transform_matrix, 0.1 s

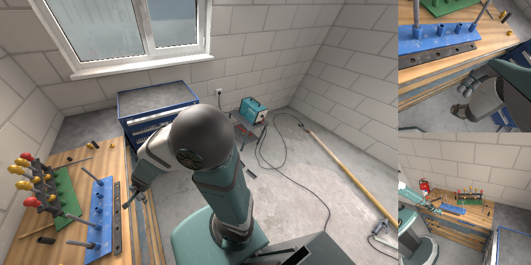R 323 283 115, -29 -2 -96, 85 46 -27, 24, tips 16 27 124, 24 66 125, 7 67 126. Base. Head -25 45. Camera 12 139 776, 64 -30 -70, -42 -91 0
matrix: -0.440 0.849 -0.292 0.323 0.890 0.455 -0.016 0.283 0.119 -0.267 -0.956 0.115; gripper: 0.024; thumb: 0.016 0.027 0.124; index: 0.024 0.066 0.125; middle: 0.007 0.067 0.126
base: 0.000 0.000 0.000
head: -0.439 0.783

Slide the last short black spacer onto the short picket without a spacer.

matrix: -0.439 0.849 -0.294 0.323 0.890 0.455 -0.017 0.284 0.119 -0.269 -0.956 0.115; index: 0.024 0.067 0.125; middle: 0.007 0.067 0.125
base: 0.050 0.000 0.000
